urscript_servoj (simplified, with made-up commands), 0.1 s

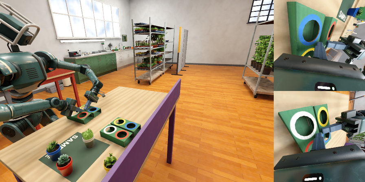R joints 58 62 -92 126 -133 26 -74, 389 -93 63, 38 68 -63, 31 55 77, 0. L joints 70 22 -94 79 -54 57 8, 412 -51 52, -37 -68 -64, -32 -56 77, 0. Torso joints 440. Base. Camera 765 -913 501, 3 93 -36, 100 -5 -4
right: servoj([1.0171, 1.0897, -1.5989, 2.2036, -2.3211, 0.4462, -1.2874])
right: rq_move(255)
left: servoj([1.2282, 0.3907, -1.6430, 1.3823, -0.9483, 0.9974, 0.1407])
left: rq_move(255)
set_torso([0.440])
set_base([0.000, 0.000, 0.0000])

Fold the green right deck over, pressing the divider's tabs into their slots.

right: servoj([1.0124, 1.0829, -1.6030, 2.1890, -2.3203, 0.4376, -1.2938])
left: servoj([1.2218, 0.3820, -1.6509, 1.3745, -0.9556, 0.9924, 0.1414])
set_base([0.000, 0.000, -0.0001])
